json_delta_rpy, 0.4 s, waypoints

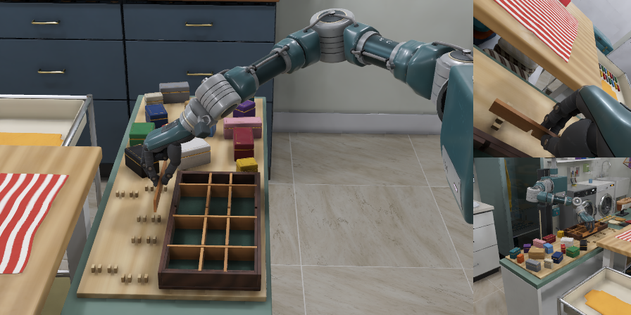R 641 -224 876, 9 -1 -100, 100 -3 9, 0, tips 15 39 124, 24 53 126, 7 54 125, -9 40 61, -20 38 54. Base. Camera 442 1108 1647, 3 -88 -47, -100 -3 1

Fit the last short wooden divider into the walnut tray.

{"arm": {"position": {"x": -40.2, "y": 21.8, "z": 27.6}, "rotation": {"roll": -0.3, "pitch": 0.4, "yaw": -28.0}, "thumb": {"thumb_x": 1.9, "thumb_y": 19.9, "thumb_z": -7.5}, "index": {"index_x": -2.9, "index_y": -10.7, "index_z": -4.2}, "middle": {"middle_x": -1.2, "middle_y": -8.1, "middle_z": -4.0}, "ring": {"ring_x": -0.2, "ring_y": 0.2, "ring_z": 0.0}, "little": {"little_x": 0.5, "little_y": -0.2, "little_z": 0.6}}, "base": {"forward": -0.3, "left": -0.5, "turn_left": 0.1}}
